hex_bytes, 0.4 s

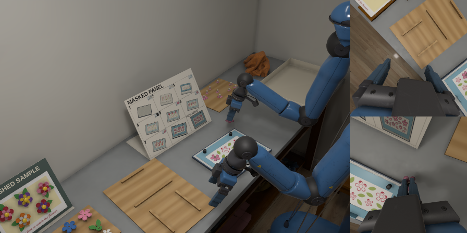R 229 1036 1407, -26 96 6, 20 -1 98, 9. L 93 925 825, -42 91 4, 8 0 100, 94. Base. Camera 1107, -3 59 81, 100 4 0

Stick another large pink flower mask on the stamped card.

6613E37E28D380153AFFF800800800800800800000800800800
